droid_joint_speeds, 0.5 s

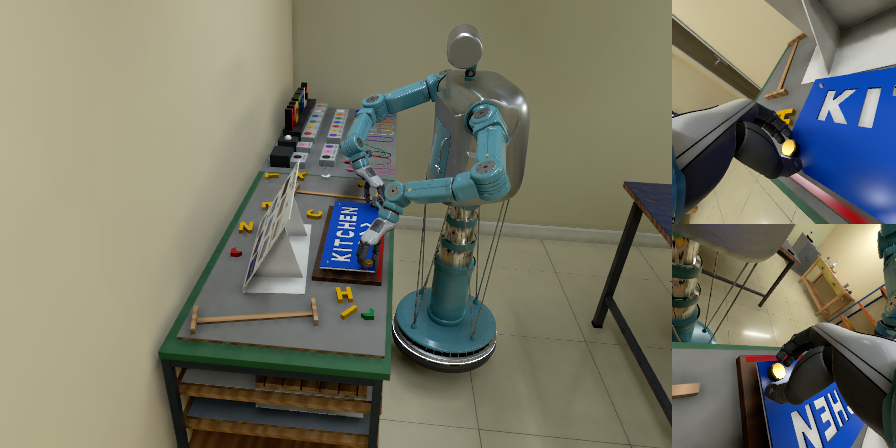R joints 76 6 -94 74 109 -60 -68, 378 83 898, -2 2 -100, -58 81 3, 41, tips 15 19 124, 24 75 125, 7 74 125. L joints 60 76 -82 110 31 -68 98, 449 465 899, 3 2 -100, -70 -71 -4, 35, tips 15 -22 124, 24 -72 125, 7 -72 125. Torso joints 352. Base. Camera 686 1811 1820, -8 -86 -50, -100 8 2

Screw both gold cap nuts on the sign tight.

[0.00, -0.56, 0.04, -0.90, 0.07, -0.91, -1.25, 0.57, 0.000, 0.000, 0.000, 0.000, 0.000, 0.000, 0.000, 0.000, 0.000, 0.00, -0.02, 0.01, 0.00, 0.01, -0.06, 0.05, 0.64, 0.000, 0.000, 0.000, 0.000, 0.000, 0.000, 0.000, 0.000, 0.000, 0.000, 0.000, 0.000, 0.000]
